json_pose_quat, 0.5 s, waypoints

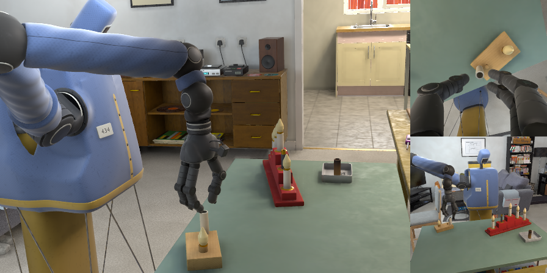R 622 -334 123, 0 0 -100, -37 -93 0, 39, tips 0 -32 177, 15 30 178, -15 30 178. Camera 1118 -1446 615, -38 89 -26, 92 38 -6
{"arm": {"position": [0.622, -0.334, 0.123], "rotation": [0.000, -0.982, 0.190, -0.001], "gripper": 0.039, "thumb": [0.000, -0.032, 0.177], "index": [0.015, 0.030, 0.178], "middle": [-0.015, 0.030, 0.178]}}

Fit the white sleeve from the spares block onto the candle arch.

{"arm": {"position": [0.623, -0.333, 0.099], "gripper": 0.018, "thumb": [0.000, -0.020, 0.177], "index": [0.015, 0.020, 0.178], "middle": [-0.015, 0.020, 0.178]}}
